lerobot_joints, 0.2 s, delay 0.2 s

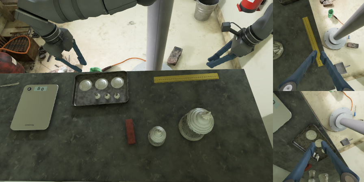R joints 100 -18 99 116 49 113 -11, 401 -438 981, 7 19 -98, -84 54 5, 22. L joints 90 48 -93 109 -98 86 -92, 465 126 964, -13 -37 -92, -83 54 -10, 12. Camera 828 -228 1523, -44 2 -90, 14 99 -4
{"right_j1.pos": 100.2, "right_j2.pos": -18.3, "right_j3.pos": 98.8, "right_j4.pos": 116.3, "right_j5.pos": 49.3, "right_j6.pos": 112.5, "right_j7.pos": -11.0, "right_grip.pos": 17, "left_j1.pos": 89.8, "left_j2.pos": 47.8, "left_j3.pos": -93.4, "left_j4.pos": 108.6, "left_j5.pos": -98.1, "left_j6.pos": 85.7, "left_j7.pos": -91.5, "left_grip.pos": 10}

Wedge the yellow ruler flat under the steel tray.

{"right_j1.pos": 99.5, "right_j2.pos": -18.9, "right_j3.pos": 105.5, "right_j4.pos": 118.8, "right_j5.pos": 54.0, "right_j6.pos": 107.1, "right_j7.pos": -30.5, "right_grip.pos": 17, "left_j1.pos": 82.8, "left_j2.pos": 55.6, "left_j3.pos": -91.5, "left_j4.pos": 107.9, "left_j5.pos": -97.2, "left_j6.pos": 78.0, "left_j7.pos": -77.6, "left_grip.pos": 10}
